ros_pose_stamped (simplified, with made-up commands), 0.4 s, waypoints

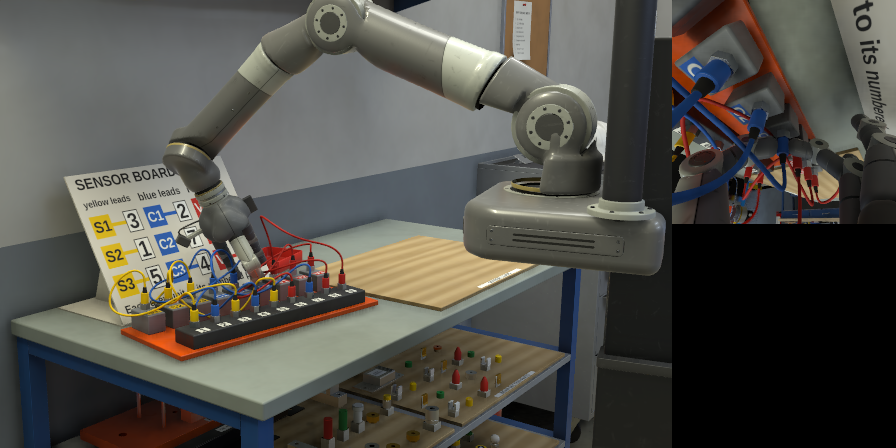R 634 -83 61, -34 -29 -89, 63 -78 1, 10, tips 0 -19 158, 30 96 175, 0 14 160, -30 96 175. Base. Camera -159 1385 506, 38 -90 -20, -92 -39 1
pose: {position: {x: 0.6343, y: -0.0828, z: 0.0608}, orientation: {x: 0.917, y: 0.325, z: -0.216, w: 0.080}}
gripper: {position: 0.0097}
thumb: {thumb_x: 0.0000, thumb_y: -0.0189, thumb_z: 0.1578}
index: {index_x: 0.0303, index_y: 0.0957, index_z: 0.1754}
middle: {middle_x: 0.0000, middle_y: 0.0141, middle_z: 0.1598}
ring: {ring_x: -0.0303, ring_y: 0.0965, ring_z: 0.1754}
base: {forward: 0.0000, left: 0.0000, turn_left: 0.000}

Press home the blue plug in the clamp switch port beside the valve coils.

pose: {position: {x: 0.6329, y: -0.0831, z: 0.0490}, orientation: {x: 0.917, y: 0.325, z: -0.217, w: 0.080}}
gripper: {position: 0.0000}
thumb: {thumb_x: 0.0000, thumb_y: -0.0067, thumb_z: 0.1510}
index: {index_x: 0.0303, index_y: 0.0945, index_z: 0.1761}
middle: {middle_x: 0.0000, middle_y: -0.0048, middle_z: 0.1484}
ring: {ring_x: -0.0303, ring_y: 0.0945, ring_z: 0.1761}
